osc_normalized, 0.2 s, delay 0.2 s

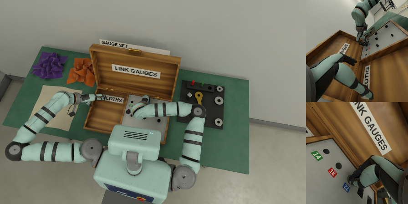R 467 57 67, 9 -12 -99, 99 7 8, 6, tips 10 25 105, 17 33 102, 3 54 108. L 381 330 127, 15 -21 -97, -57 78 -26, 81, tips 13 10 103, 18 -89 104, 3 -90 105. Base. Camera 96 -82 1107, 35 9 -93, 25 -97 0

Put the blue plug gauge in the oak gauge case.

[0.000, 0.000, 0.000, 0.000, 0.000, 0.000, -0.06, 0.002, -0.025, -0.002, -0.002, 0.108, -0.007, 0.002, 0.024, -0.001, 0.000, 0.000, 0.000, 0.000, 0.000, 0.000, -1.00, 0.000, 0.000, 0.000, 0.000, 0.000, 0.000, 0.000, 0.000, 0.000, 0.000, 0.000, 0.000]
